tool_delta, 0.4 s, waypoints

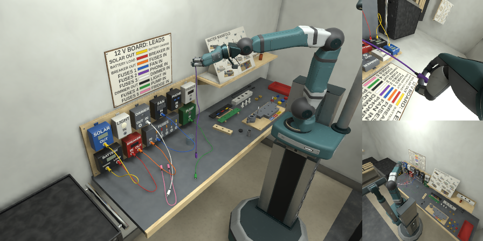R 56 462 1139, -73 31 60, -63 2 -77, 2, tips 18 34 106, 18 58 107, 6 45 62. Base. Camera 1951, 0 57 82, 100 0 0

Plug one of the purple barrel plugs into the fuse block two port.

R500500500500500500498t500506497i501493496m500500500 B500500500
